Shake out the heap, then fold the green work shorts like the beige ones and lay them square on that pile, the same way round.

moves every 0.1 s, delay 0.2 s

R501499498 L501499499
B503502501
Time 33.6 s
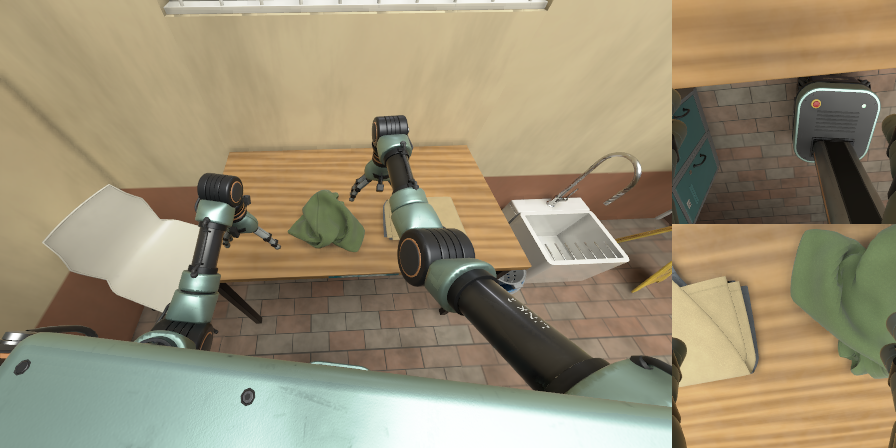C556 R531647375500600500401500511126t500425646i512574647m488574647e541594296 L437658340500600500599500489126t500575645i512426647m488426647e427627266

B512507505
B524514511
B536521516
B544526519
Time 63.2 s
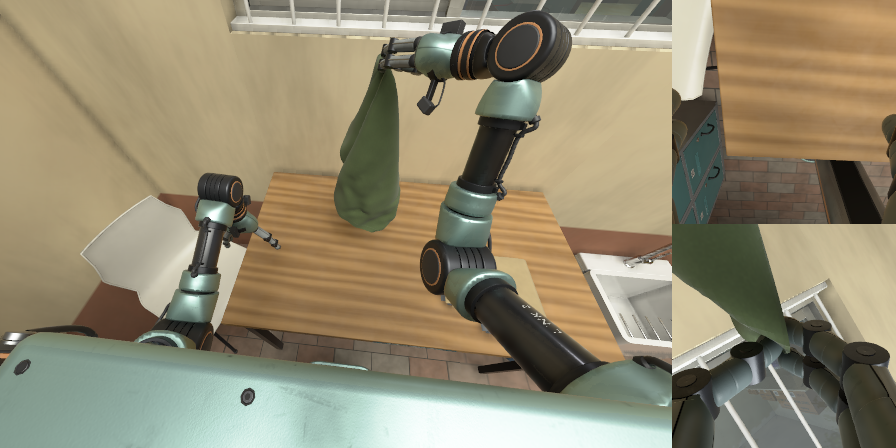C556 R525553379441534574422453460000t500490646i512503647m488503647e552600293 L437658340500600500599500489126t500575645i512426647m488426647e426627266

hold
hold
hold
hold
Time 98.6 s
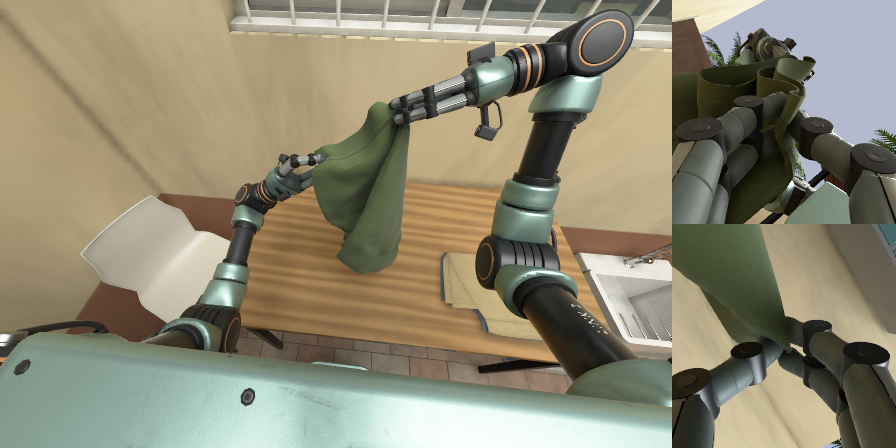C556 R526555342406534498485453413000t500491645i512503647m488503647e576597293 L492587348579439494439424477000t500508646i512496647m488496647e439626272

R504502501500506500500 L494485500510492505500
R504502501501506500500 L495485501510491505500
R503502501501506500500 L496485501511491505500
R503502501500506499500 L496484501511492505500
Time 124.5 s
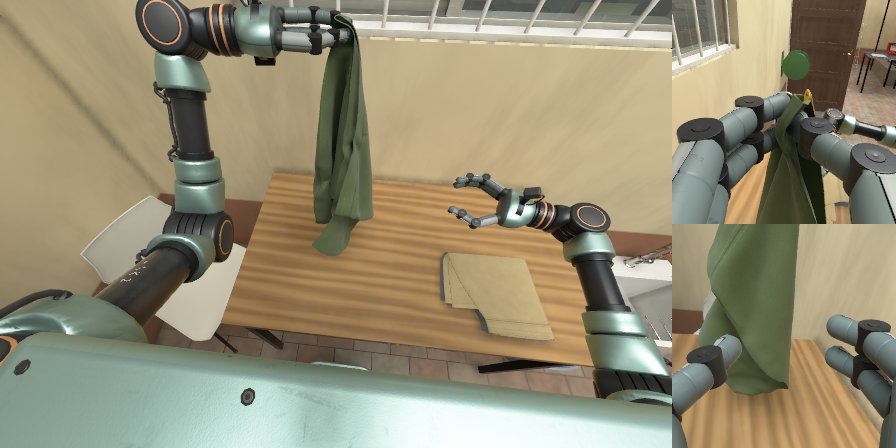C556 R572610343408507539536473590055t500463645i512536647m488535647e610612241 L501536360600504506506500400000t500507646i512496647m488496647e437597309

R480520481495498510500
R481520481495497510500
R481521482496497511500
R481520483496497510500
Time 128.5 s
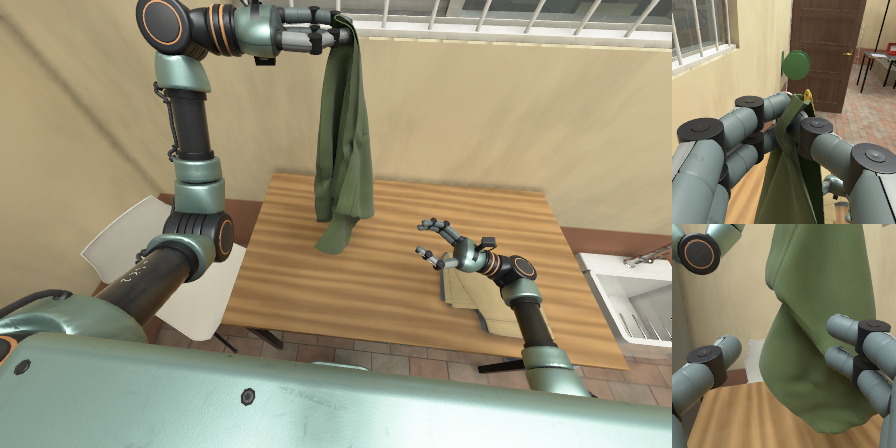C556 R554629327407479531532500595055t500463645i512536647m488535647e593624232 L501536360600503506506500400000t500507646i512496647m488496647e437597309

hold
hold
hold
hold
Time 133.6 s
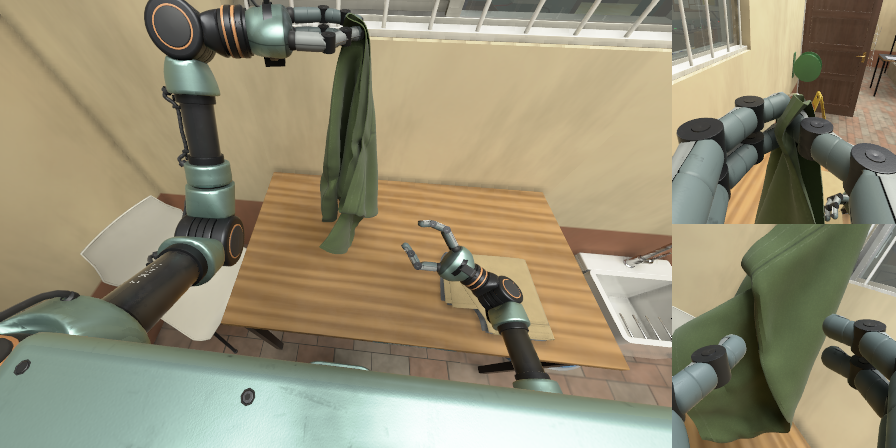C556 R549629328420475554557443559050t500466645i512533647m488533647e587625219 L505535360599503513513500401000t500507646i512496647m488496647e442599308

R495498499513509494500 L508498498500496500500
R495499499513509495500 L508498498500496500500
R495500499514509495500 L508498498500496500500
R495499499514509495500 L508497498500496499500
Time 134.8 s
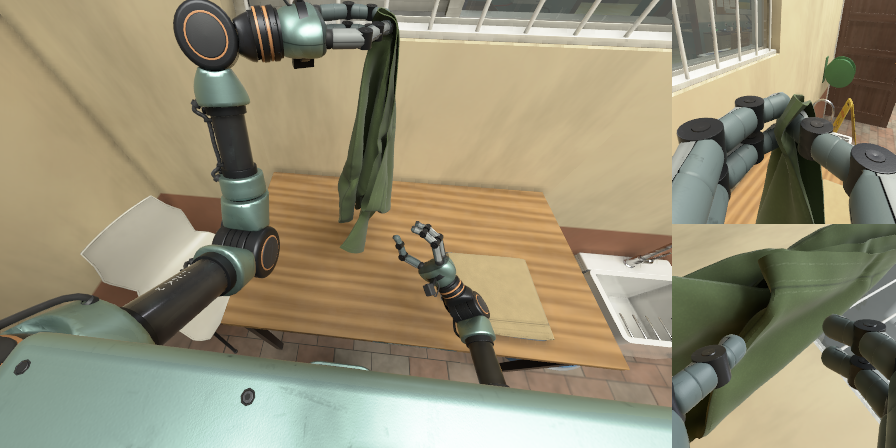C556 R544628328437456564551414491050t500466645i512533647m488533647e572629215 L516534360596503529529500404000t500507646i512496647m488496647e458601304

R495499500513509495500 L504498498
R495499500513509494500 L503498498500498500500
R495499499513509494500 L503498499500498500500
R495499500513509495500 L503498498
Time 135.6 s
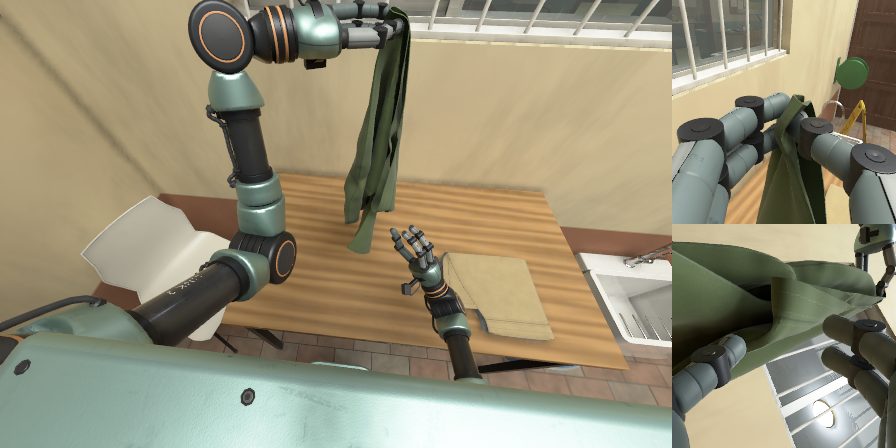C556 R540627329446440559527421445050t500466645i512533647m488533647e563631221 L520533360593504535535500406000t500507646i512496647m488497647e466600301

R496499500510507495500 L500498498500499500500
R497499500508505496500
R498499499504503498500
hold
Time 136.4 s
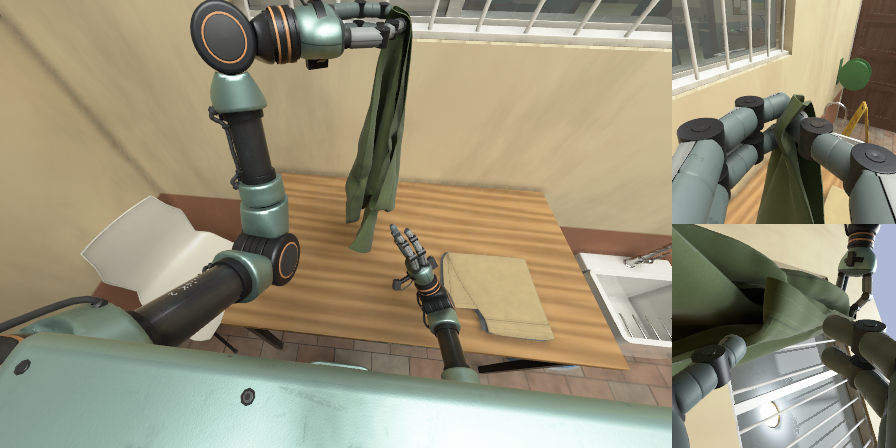C556 R538627329449433554512432428050t500466645i512533647m488533647e560631226 L520533360593504537537500407000t500507646i512496647m488497647e468600300

R501499499
hold
R500499499
hold
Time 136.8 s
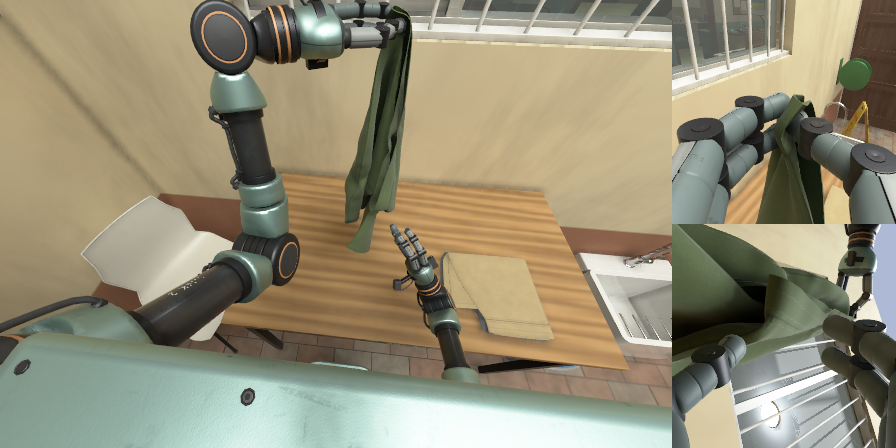C556 R539627329449433554512432428050t500466645i512533647m488533647e560631226 L520533360593504537537500407000t500507646i512496647m488497647e468600300

hold
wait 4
R496497501
R492495504
R489492507
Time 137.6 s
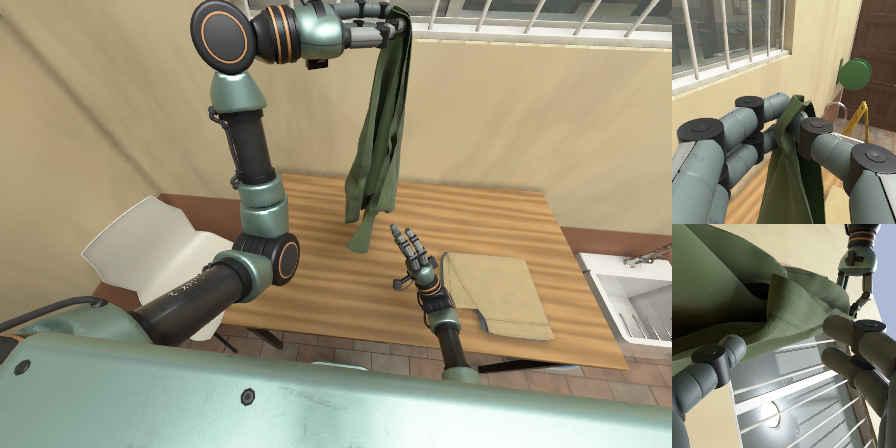C556 R539627329449433554512432428050t500466645i512533647m488533647e560631226 L520533360593504537537500407000t500507646i512496647m488497647e468600300

R486490509 L499499499
R485488510
R486487510
R487487510
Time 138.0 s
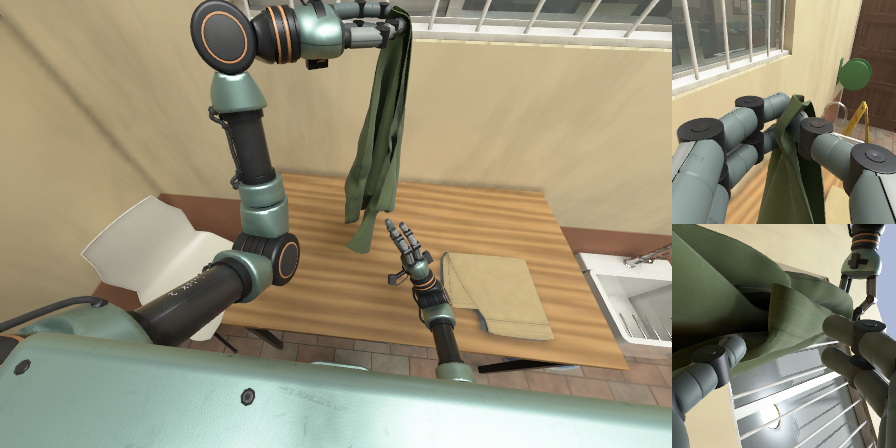C556 R535624332449433554512432428050t500466645i512533647m488533647e557631228 L520533360593504537537500407000t500507646i512496647m488497647e468600300

R487486510
R488485510
R489486509
R492487507
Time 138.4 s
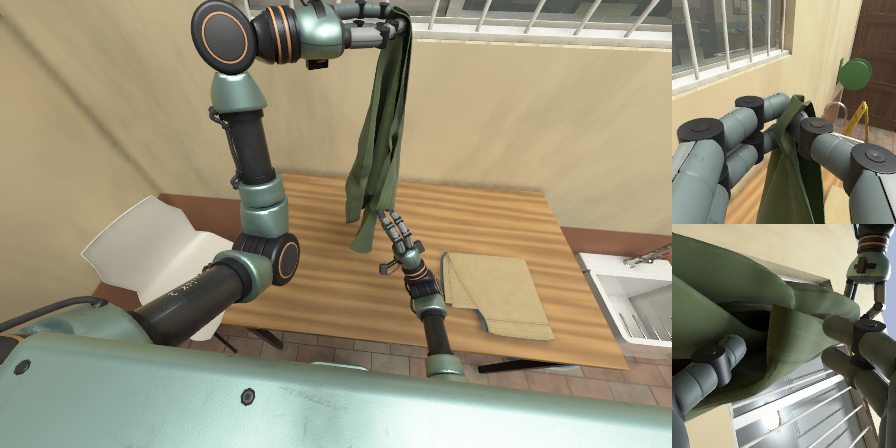C556 R530620337449433554512432428050t500466645i512533647m488533647e552631231 L520533360593504537537500407000t500507646i512496647m488497647e468600300

R494490505
R497494502
hold
hold
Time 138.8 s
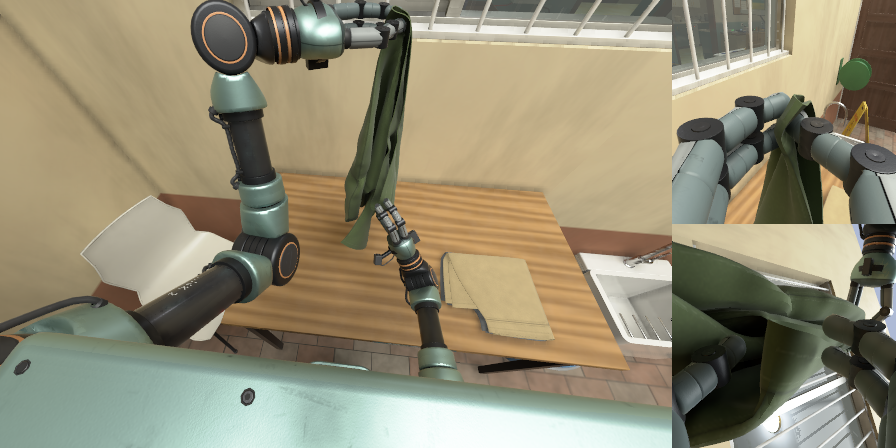C556 R526614341449433554512432428050t500466645i512533647m488533647e549631233 L520533360593504537537500407000t500507646i512496647m488497647e468600300

hold
hold
hold
hold
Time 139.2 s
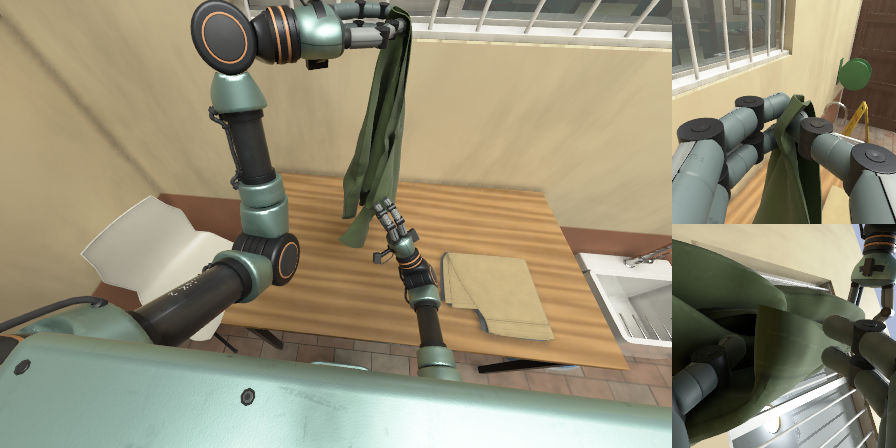C556 R525614342449433554512432428050t500466645i512533647m488533647e549631233 L520533360593504537537500407000t500507646i512496647m488497647e468600300

hold
hold
hold
hold
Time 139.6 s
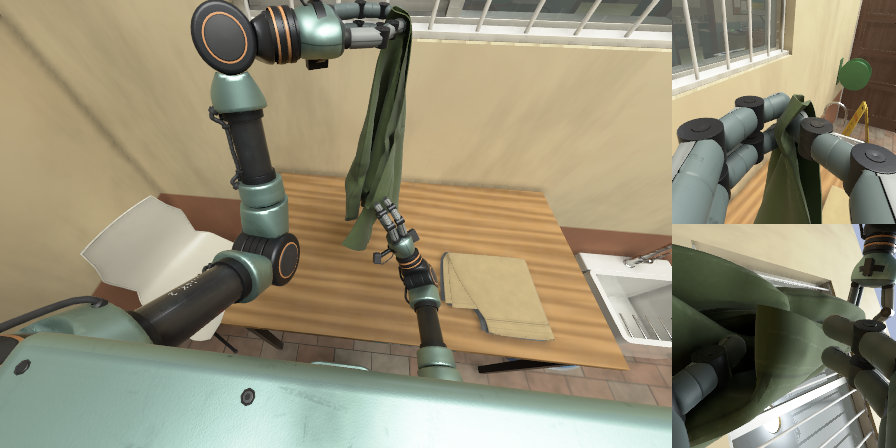C556 R525614341449433554512432428050t500466645i512533647m488533647e549631233 L520533360593504537537500407000t500507646i512496647m488497647e468600300

hold
hold
hold
hold
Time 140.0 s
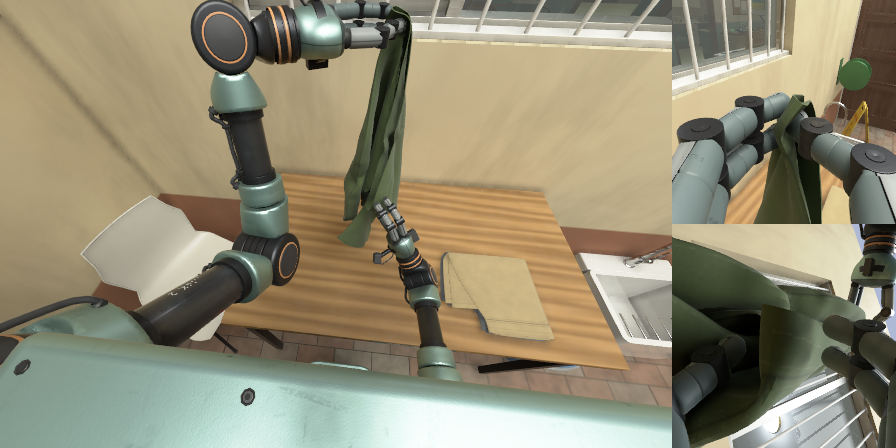C556 R525614341449433554512432428050t500466645i512533647m488533647e549631233 L520533360593504537537500407000t500507646i512496647m488497647e468600300

hold
hold
hold
hold
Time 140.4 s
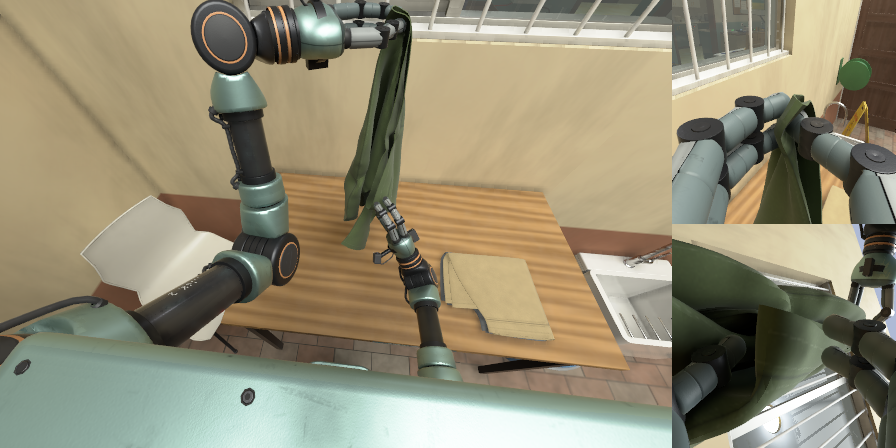C556 R525614341449433554512432428050t500466645i512533647m488533647e549631233 L520533360593504537537500407000t500507646i512496647m488497647e468600300

hold
hold
hold
hold
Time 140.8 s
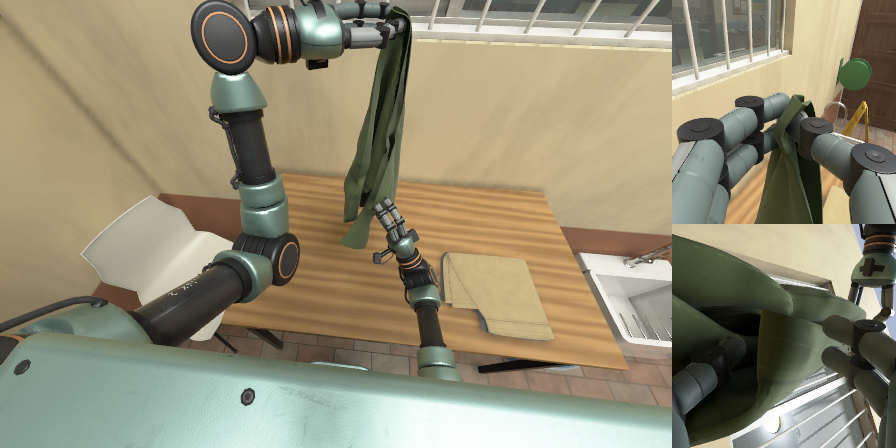C556 R525614341449433554512432428050t500466645i512533647m488533647e549631233 L520533360593504537537500407000t500507646i512496647m488497647e468600300

hold
hold
hold
hold
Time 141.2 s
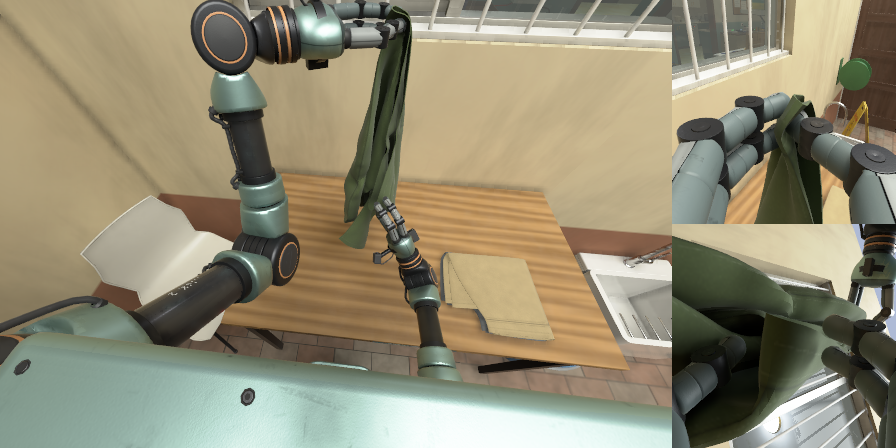C556 R525614341449433554512432428050t500466645i512533647m488533647e549631233 L520533360593504537537500407000t500507646i512496647m488497647e468600300

hold
hold
hold
hold
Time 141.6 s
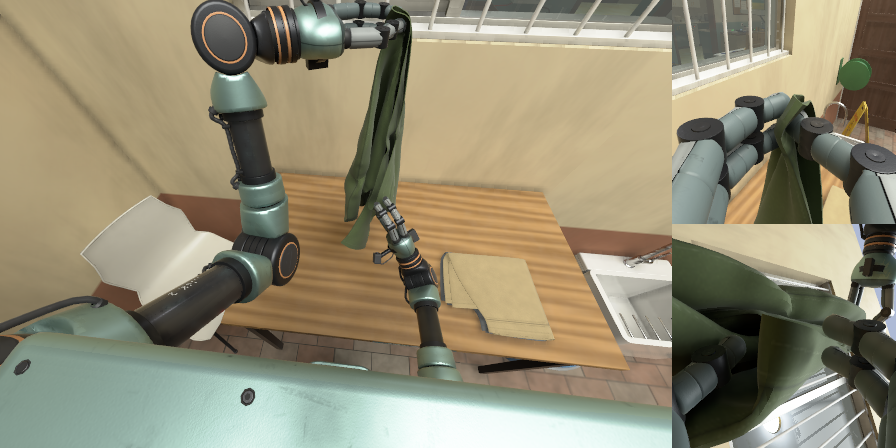C556 R525614341449433554512432428050t500466645i512533647m488533647e549631233 L520533360593504537537500407000t500507646i512496647m488497647e468600300

hold
hold
hold
hold
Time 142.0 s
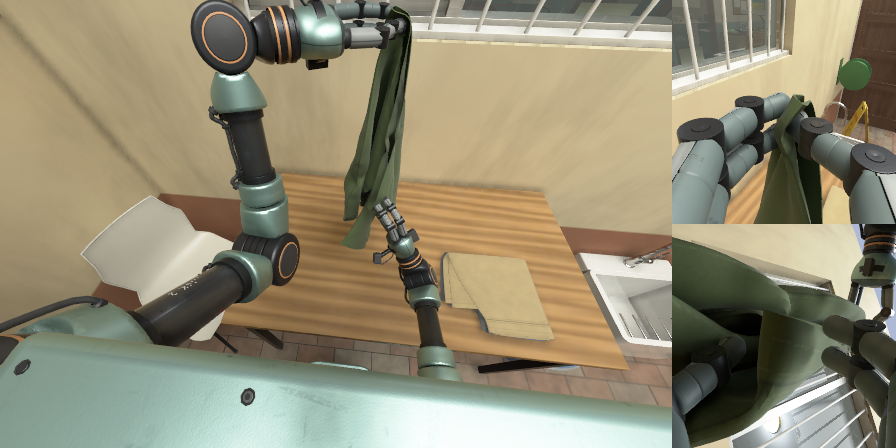C556 R525614341449433554512432428050t500466645i512533647m488533647e549631233 L520533360593504537537500407000t500507646i512496647m488497647e468600300

hold
hold
hold
hold
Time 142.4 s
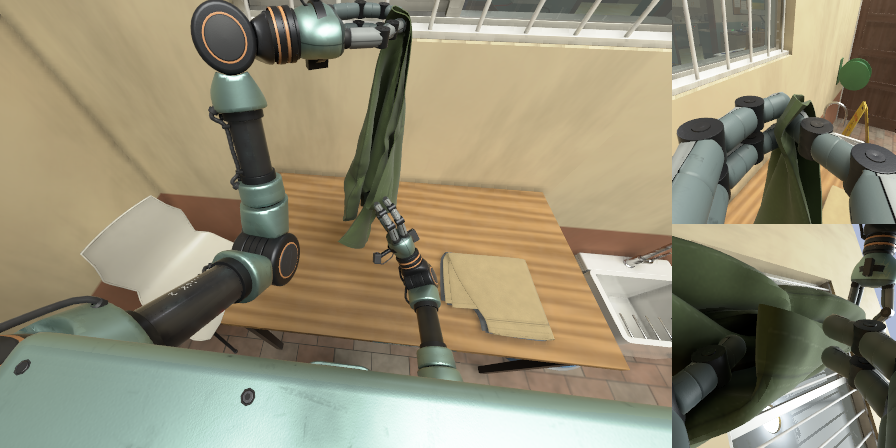C556 R525614341449433554512432428050t500466645i512533647m488533647e549631233 L520533360593504537537500407000t500507646i512496647m488497647e468600300

hold
hold
hold
hold
hold
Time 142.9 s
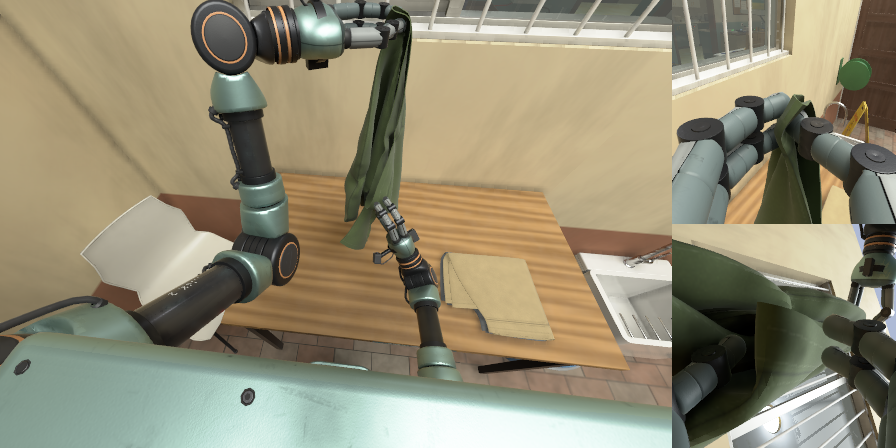C556 R525614341449433554512432428050t500466645i512533647m488533647e549631233 L520533360593504537537500407000t500507646i512496647m488497647e468600300

hold
hold
hold
hold
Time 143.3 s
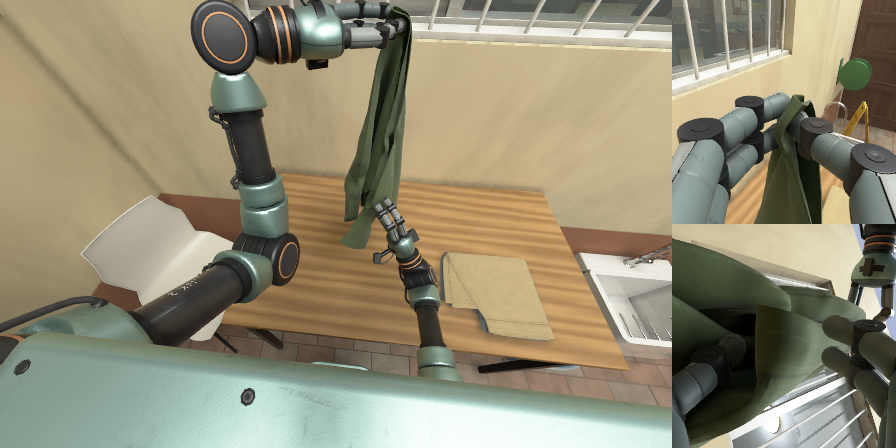C556 R525614341449433554512432428050t500466645i512533647m488533647e549631233 L520533360593504537537500407000t500507646i512496647m488497647e468600300

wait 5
R498498500t500501500i500498500m500498500
R497498502t500505500i500495500m500495500
hold
Rt500505500i500495500m500495500
Rt500505500i500494500m500495500
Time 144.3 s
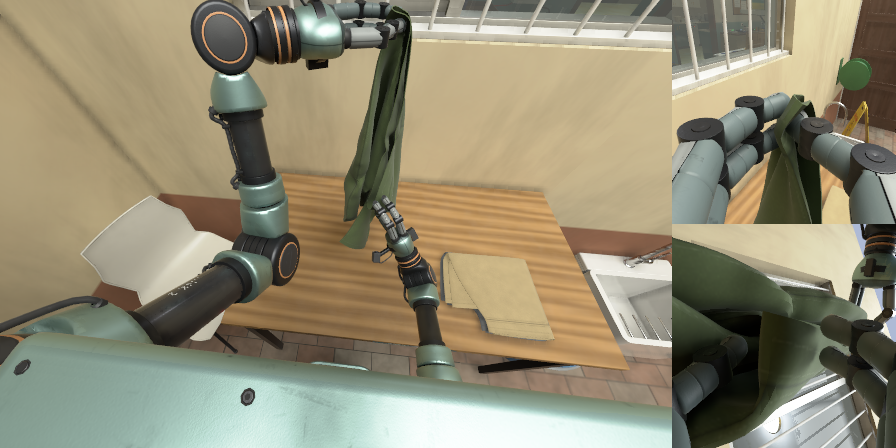C556 R525614342449433554512432428045t500468645i512531647m488531647e548631234 L520533360593504537537500407000t500507646i512496647m488497647e468600300

Rt500505500m500495500
Rt500505500i500494500m500495500
Rt500505500i500494500m500495500
Rt500505500i500494500m500495500
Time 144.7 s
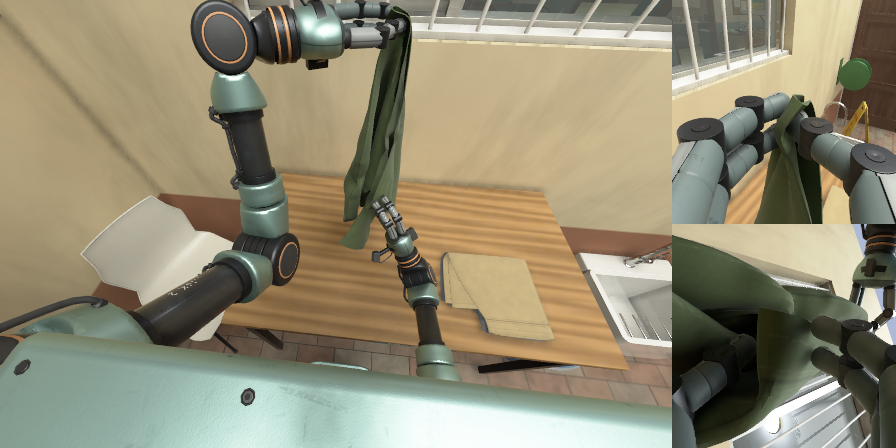C556 R525614342449433554512432428035t500473645i512525647m488526647e548631234 L520533360593504537537500407000t500507646i512496647m488497647e468600300

Rt500505500i500494500m500495500
Rt500505500i500494500m500495500
Rt500505500i500494500m500495500
Rt500505500i500494500m500495500
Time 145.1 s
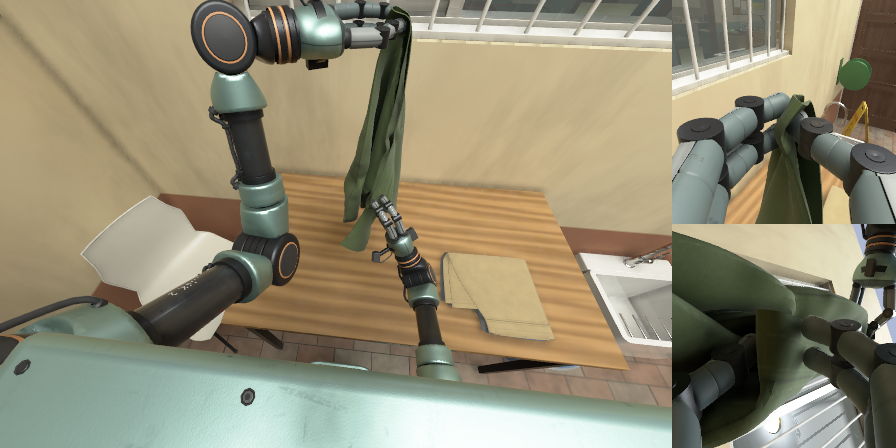C556 R525614342449433554512432428022t500480645i512518647m488520647e548631234 L520533360593504537537500407000t500507646i512496647m488497647e468600300

Rt500505500i500494500m500495500
Rt500505500i500494500m500495500
Rt500505500i500494500m500495500
Rt500505500i500494499m500495500
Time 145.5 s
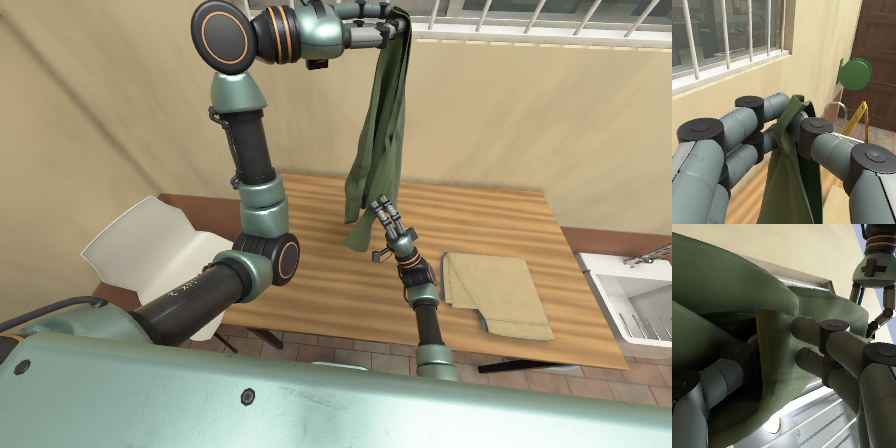C556 R525614342449433554512432428010t500485645i512512647m488514647e548631234 L520533360593504537537500407000t500507646i512496647m488497647e468600300

Rt500505500i500494499m500495500
Rt500505500i500494500m500494500
Rt500505500i500494500m500494500
Rt500506499i500494499m500493499
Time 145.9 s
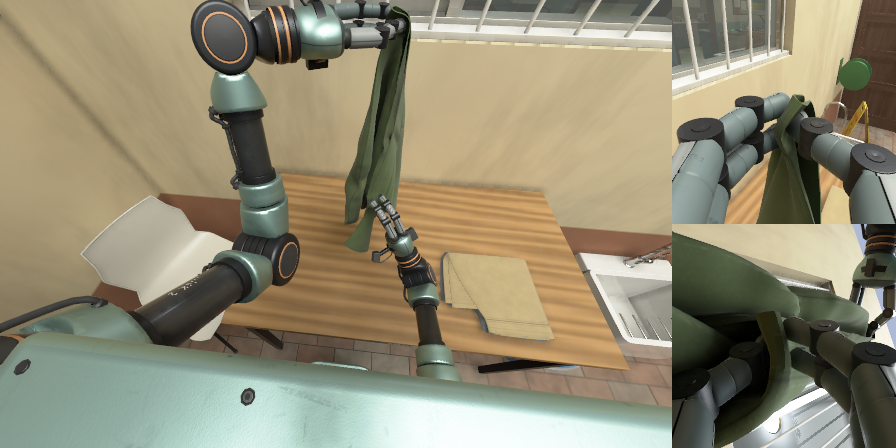C556 R525614342449433554512432428001t500490646i512506647m488510647e548631234 L520533360593504537537500407000t500507646i512496647m488497647e468600300

Rt500502499m500492499
Rt500509496i500492496m500493497
Rt500518491i500485492m500487493
Rt500526486i500479489m500481489
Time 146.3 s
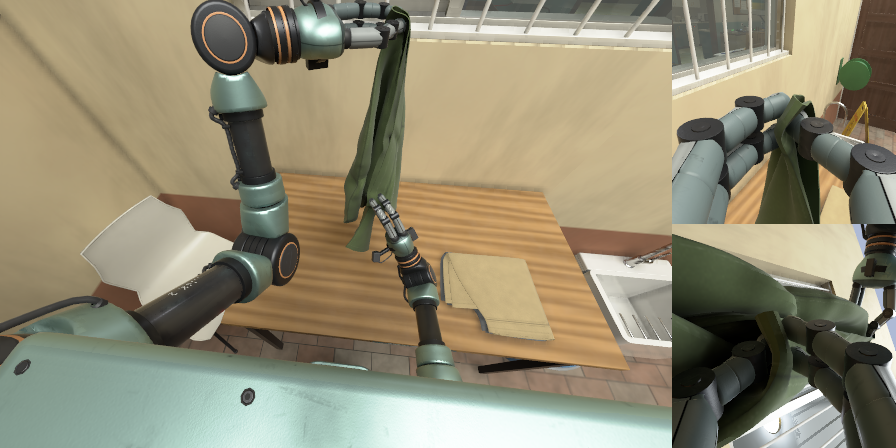C556 R525614342449433554512432428000t500490647i512505648m488506648e548631234 L520533360593504537537500407000t500507646i512496647m488497647e468600300

Rt500526485i500478489m500480489
hold
Rm500481490
hold
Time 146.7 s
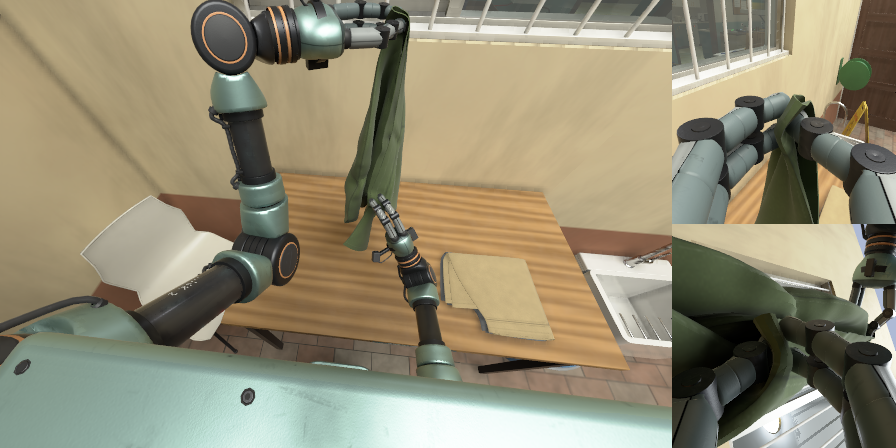C556 R525614342449433554512432428000t500492646i512504648m488505647e548631234 L520533360593504537537500407000t500507646i512496647m488497647e468600300

hold
hold
hold
hold
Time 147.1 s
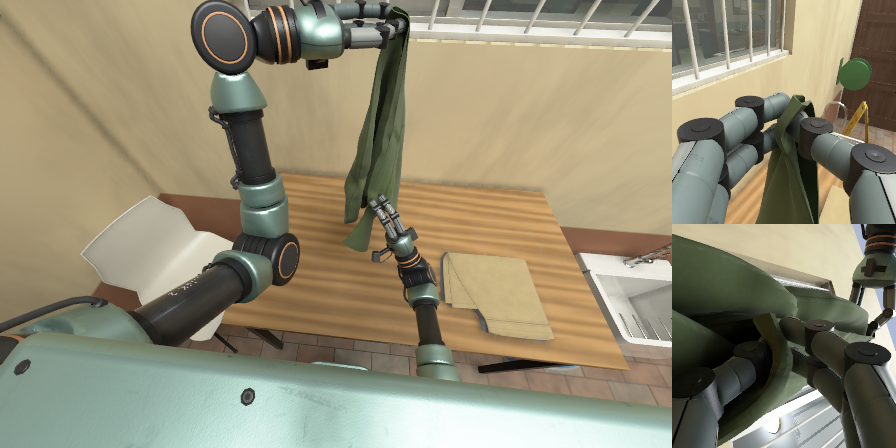C556 R525614342449433554512432428000t500492646i512504648m488505647e548631234 L520533360593504537537500407000t500507646i512496647m488497647e468600300

hold
hold
hold
hold
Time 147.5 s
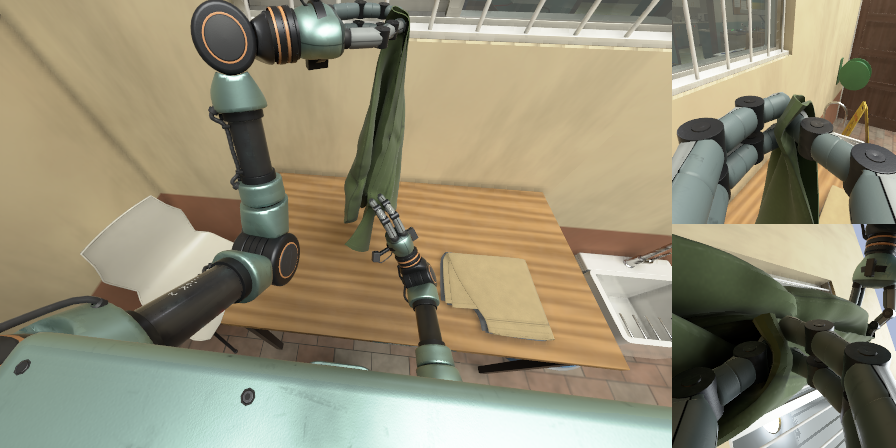C556 R525614342449433554512432428000t500492646i512504648m488505647e548631234 L520533360593504537537500407000t500507646i512496647m488497647e468600300

hold
hold
hold
hold
hold
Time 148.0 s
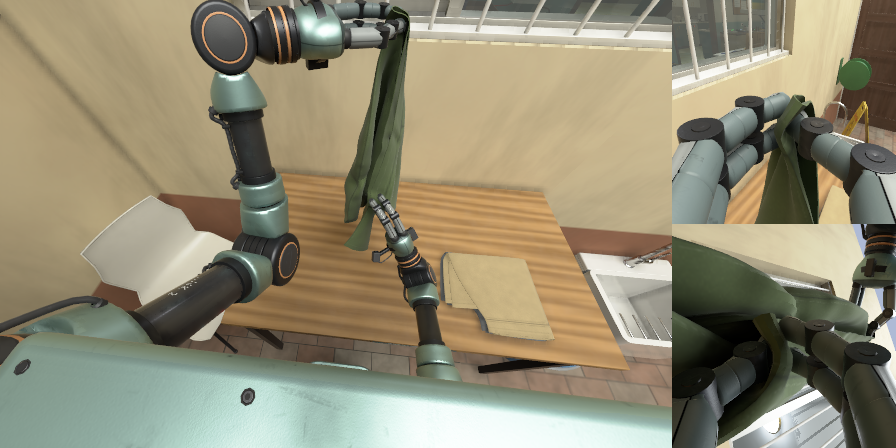C556 R525614342449433554512432428000t500492646i512504648m488505647e548631234 L520533360593504537537500407000t500507646i512497647m488497647e468600300

hold
hold
hold
hold
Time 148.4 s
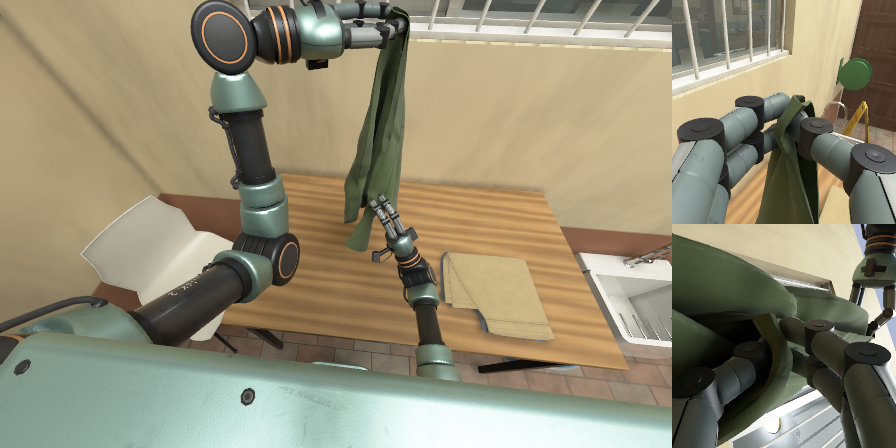C556 R525614342449433554512432428000t500492646i512504648m488505647e548631234 L520533360593504537537500407000t500507646i512497647m488497647e468600300

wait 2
L499498498
R502498498498498501500 L496498499
R504497498496496502500 L493499500501501500500
R505496497493493503500 L488500501502502500500
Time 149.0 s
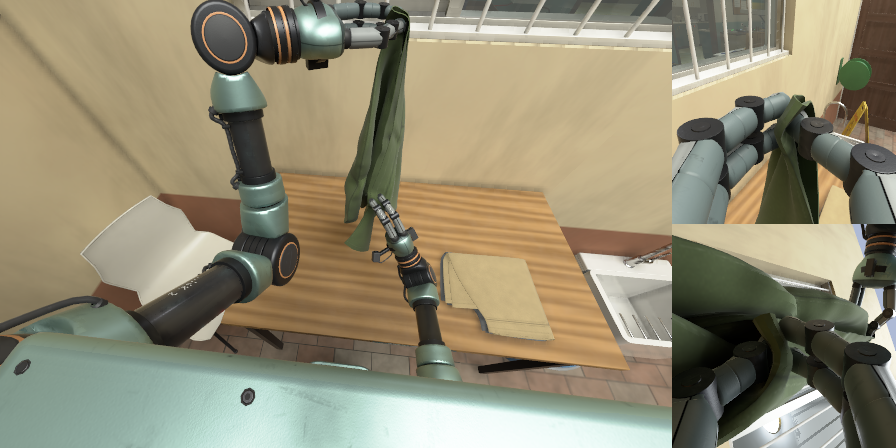C556 R525614342449433554512432428000t500492646i512504648m488505647e548631234 L520533360593504537537500407000t500507646i512497647m488497647e468600300

R506495497491491504500 L485500502503502500500
R508494497490490504500 L483500503503502501500
R508494497489490503500 L483501503502502501500
R508493497489491504500 L484501503502502501500
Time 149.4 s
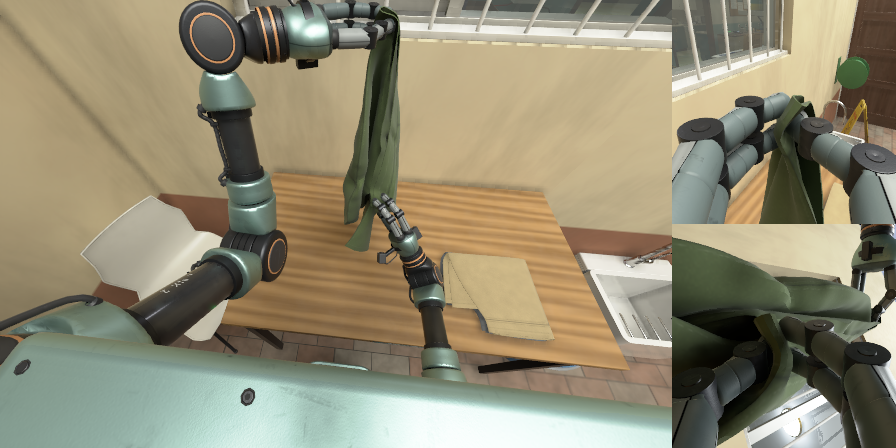C556 R527612342447436556522426436000t500492646i512504648m488505647e551631232 L516534361594503535535502406000t500507646i512497647m488497647e461601302

R508492498490491504500 L485502503502502501500
R508491498490490504500 L485502503503502501500
R507491498490490504500 L485502503503502500500
R507491499489491504500 L485502502503502500500
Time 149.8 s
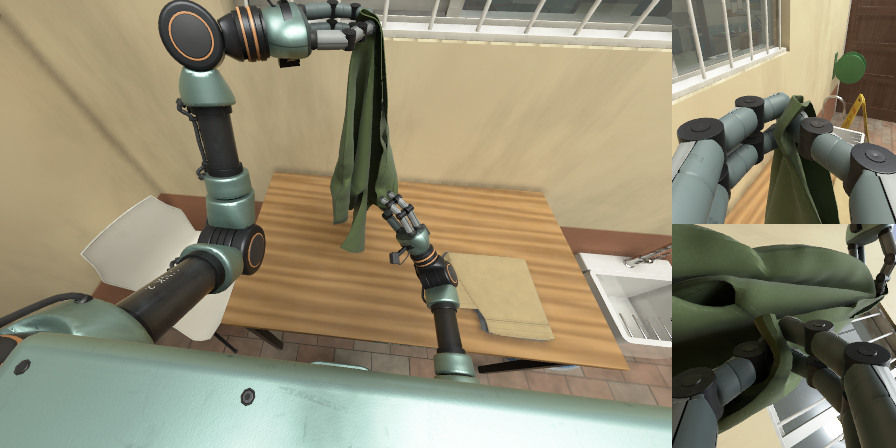C556 R530610341442442557534419453000t500492646i512504648m488505647e556631229 L509535363595504532532506405000t500507646i512496647m488497647e450601305

R507490499490491504500 L485503502502502501500
R507489499490490504500 L485503502502502501500
R506489499490490504500 L485503503502502501500
R506489500489491504500 L486503503503502501500
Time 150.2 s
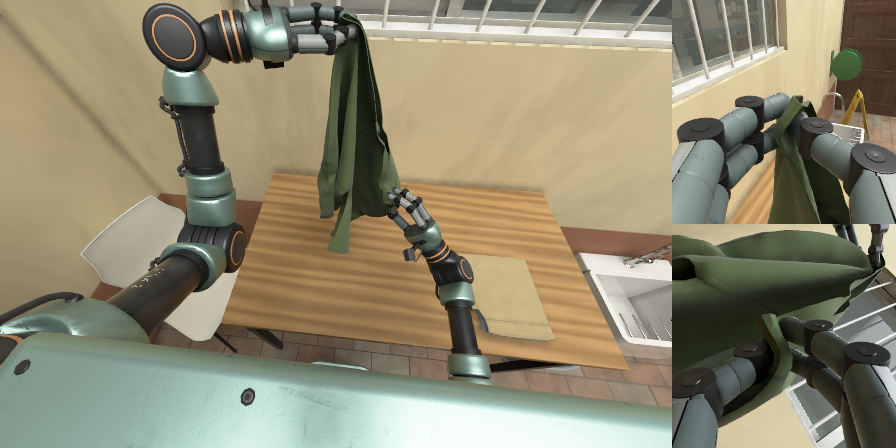C556 R533607341437448557544415471000t500492646i512504648m488505647e562631228 L503536365596504529529510405000t500507646i512496647m488497647e441601306

R506489500489491504500 L486503502503502501500
R506488500490490504500 L486503502502502501500
R505488500490490504500 L486503502502502501500
R505488501489490504500 L486503503503502501500
